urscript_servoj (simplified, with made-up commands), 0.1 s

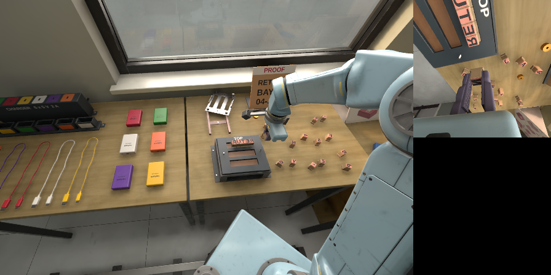R joints -29 25 11 110 -21 53 78, 425 284 127, 1 0 -100, 73 68 1, 18. Torso joints 501. Base. Camera -4 229 628, 45 35 -82, 62 -78 0
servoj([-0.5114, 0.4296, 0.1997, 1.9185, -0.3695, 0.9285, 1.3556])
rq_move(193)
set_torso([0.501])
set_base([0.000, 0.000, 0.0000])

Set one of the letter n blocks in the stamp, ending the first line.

servoj([-0.6175, 0.4326, 0.2429, 1.9184, -0.3974, 0.9327, 1.5095])
rq_move(211)
set_base([0.000, 0.000, -0.0002])
